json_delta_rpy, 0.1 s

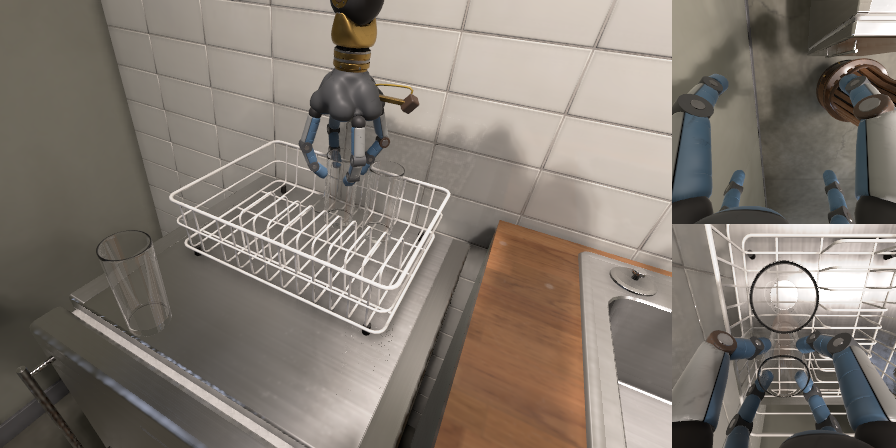R 667 -456 999, 0 0 -100, 0 100 0, 57, tips 0 -38 178, 37 0 179, 0 38 178, -38 0 179. L 571 373 1170, 0 0 -100, 0 -100 0, 195, tips 0 110 179, 110 0 179, 0 -110 179, -110 0 179. Camera 75 -241 1309, 77 -27 -58, -29 -95 7

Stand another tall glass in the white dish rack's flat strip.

{"right": {"position": {"x": 0.4, "y": 0.2, "z": -0.7}, "grip": 0.21}}
